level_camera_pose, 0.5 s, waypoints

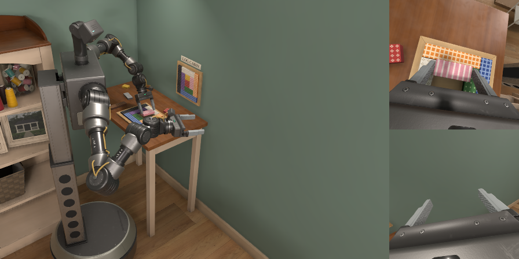R 64 802 1279, 94 7 33, 33 3 -94, 110. L -237 1158 1990, 32 85 -43, -75 -5 -66, 88. Base. Camera 1224, 4 54 84, 100 -7 0
R516700570594507533533503406110 L441790748532585457425495434088 B500500500

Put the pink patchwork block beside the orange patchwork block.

L441790748532585458426495433075
